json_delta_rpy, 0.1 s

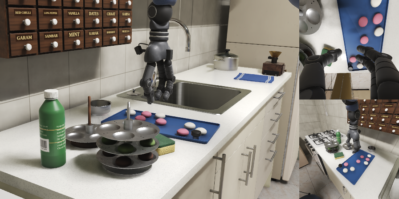R 564 -477 1037, 0 1 -100, -49 -87 0, 42, tips 0 -33 176, 15 31 178, -15 31 178. Camera 501 608 1307, 7 -96 -25, -100 -9 4

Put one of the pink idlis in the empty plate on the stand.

{"arm": {"position": {"x": -4.5, "y": -17.8, "z": -15.1}, "rotation": {"roll": 0.5, "pitch": 0.2, "yaw": -1.1}}}
